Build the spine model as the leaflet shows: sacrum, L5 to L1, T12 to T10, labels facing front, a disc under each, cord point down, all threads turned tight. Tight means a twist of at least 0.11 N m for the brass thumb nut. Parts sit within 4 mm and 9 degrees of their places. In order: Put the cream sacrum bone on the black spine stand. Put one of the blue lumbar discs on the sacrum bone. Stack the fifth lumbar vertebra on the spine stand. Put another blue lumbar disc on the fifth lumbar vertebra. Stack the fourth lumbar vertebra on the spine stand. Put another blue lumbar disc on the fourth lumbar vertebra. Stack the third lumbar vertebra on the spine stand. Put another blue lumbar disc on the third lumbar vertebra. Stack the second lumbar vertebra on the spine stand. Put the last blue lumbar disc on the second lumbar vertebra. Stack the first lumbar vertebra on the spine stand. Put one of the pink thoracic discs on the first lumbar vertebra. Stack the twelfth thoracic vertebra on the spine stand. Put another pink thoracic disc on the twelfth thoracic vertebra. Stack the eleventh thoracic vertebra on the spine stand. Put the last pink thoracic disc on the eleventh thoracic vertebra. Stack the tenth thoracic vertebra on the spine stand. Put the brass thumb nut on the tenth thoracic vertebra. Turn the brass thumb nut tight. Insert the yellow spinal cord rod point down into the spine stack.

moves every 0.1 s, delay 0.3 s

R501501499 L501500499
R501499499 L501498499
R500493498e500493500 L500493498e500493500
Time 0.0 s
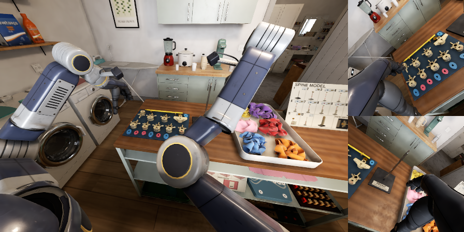C537 R553558351500600500524500597096t515488623i521606624m504606625r487607622l472604602e506555284 L444568362500600500475500403096t515512623i521394624m504394625r487393622l472396602e391565297 E514537

R500486498e500485500 L500486498e500486499
R501480498e500480500 L501480498e500480500
R501476498e501477501 L501476499e501477501
R501475499e501476501 L501475499e501475501
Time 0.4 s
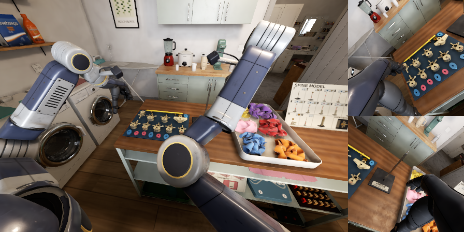C537 R553558351500600500524500597096t515488623i521606624m504606625r487607622l472604602e506556284 L444568362500600500476500403096t515512623i521394624m504394625r487393622l472396602e391566297 E514537

R501477499e500476500 L501476499e500476501
R501478499e500477500 L501477498e500477500
R500477499e500477500 L500477498e500477500
R500477499e500477500 L500478499e500478500
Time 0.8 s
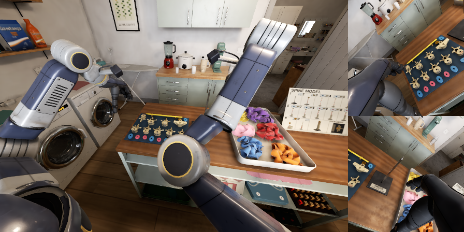C537 R553557351500600500524500597096t515488623i521606624m504606625r487607622l472604602e507556285 L444567362500600500475500403096t515512623i521394624m504394625r487393622l472396602e392566297 E514537

R501478498e500478500 L501479499e500478500
R501479498e500478500 L501479499e500478500
R501479498e500478500 L501478498e500478500
R501480499e500479500 L501480498e500479500
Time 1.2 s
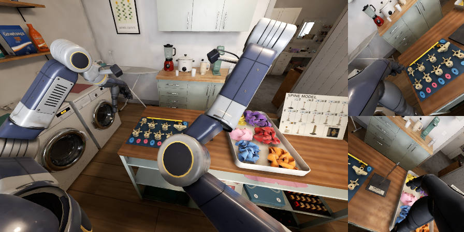C537 R553557351500600500524500597096t515488623i521606624m504606625r487607622l472604602e507554285 L444567362500600500476500403096t515512623i521394624m504394625r487393622l472396602e392564297 E514537

R501484499e499482500 L501484499e499482499
R500491499e498489499 L500491499e499489499
R500498498
hold
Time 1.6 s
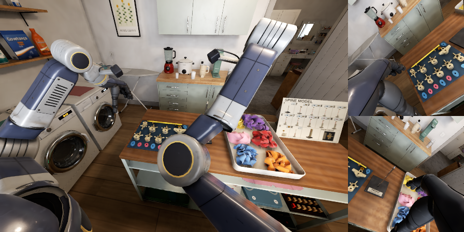C537 R553557351500600500524500597096t515488623i521606624m504606625r487607622l472604602e507555285 L444567362500600500476500403096t515512623i521394624m504394625r487393622l472396602e392565297 E514537

hold
hold
hold
hold
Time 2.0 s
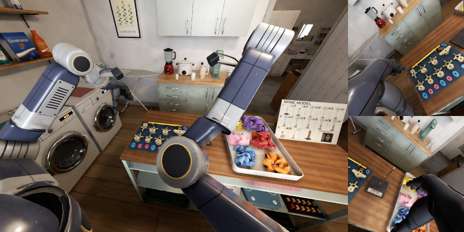C537 R553559351500600500524500597096t515488623i521606624m504606625r487607622l472604602e506556284 L444569362500600500476500403096t515512623i521394624m504394625r487393622l472396602e391566296 E514537

Re506508506
R501500499e510514510
Re510513509
hold
hold
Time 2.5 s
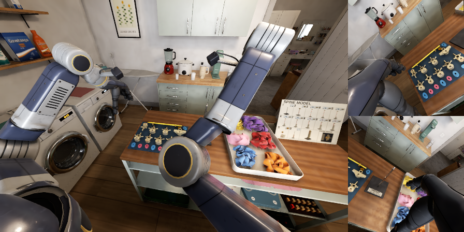C537 R553559351500600500524500597096t515488623i521606624m504606625r487607622l472604602e507557285 L444568362500600500476500403096t515512623i521394624m504394625r487393622l472396602e391566297 E514537

hold
hold
hold
B500501500
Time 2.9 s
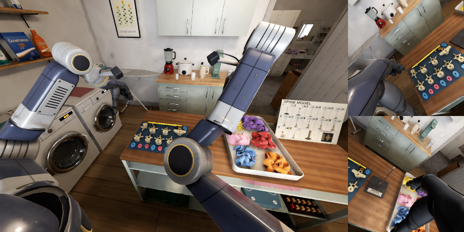C537 R553558351500600500524500597096t515488623i521606624m504606625r487607622l472604602e510560287 L444568362500600500476500403096t515512623i521394624m504394625r487393622l472396602e391565297 E514537

B503505501
B507513503
L499501500 B511521506
B515529508
B518536510
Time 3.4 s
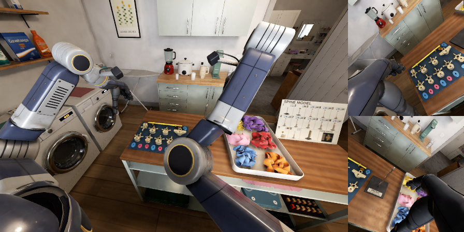C537 R553558351500600500524500597096t515488623i521606624m504606625r487607622l472604602e509560288 L444568362500600500476500403096t515512623i521394624m504394625r487393622l472396602e391565297 E514537

B521542511
B524548512
B526552514
B528555515
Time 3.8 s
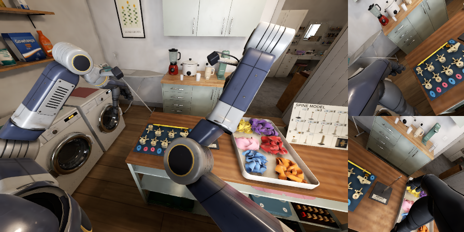C537 R553558351500600500524500597096t515488623i521606624m504606625r487607622l472604602e507560289 L444568362500600500476500403096t515512623i521394624m504394625r487393622l472396602e389565298 E514537

B529558515
B530559515
B529559516
B529558516
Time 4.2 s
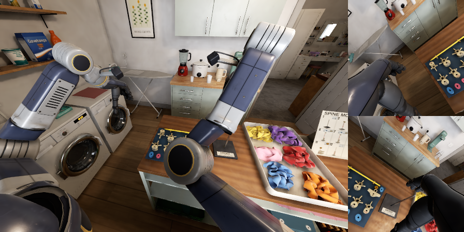C537 R553558351500600500524500597096t515488623i521606624m504606625r487607622l472604602e506560290 L444568362500600500476500403096t515512623i521394624m504394625r487393622l472396602e388565298 E514537

B528556515
B526552514
B524547512
B521541511
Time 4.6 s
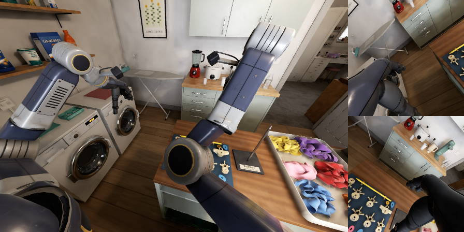C537 R553558351500600500524500597096t515488623i521606624m504606625r487607622l472604602e510560287 L444568362500600500476500403096t515512623i521394624m504394625r487393622l472396602e391565296 E514537

B518535510
B515529508
B511522505
B507513503
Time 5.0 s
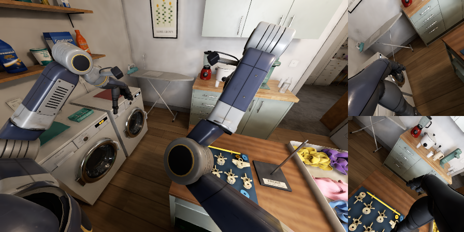C537 R553558351501600500524500597096t515488623i521606624m504606625r487607622l472604602e510560287 L445568362500600499476500403096t515512623i521394624m504394625r487393622l472396602e392565296 E514537

B503505502
hold
hold
hold
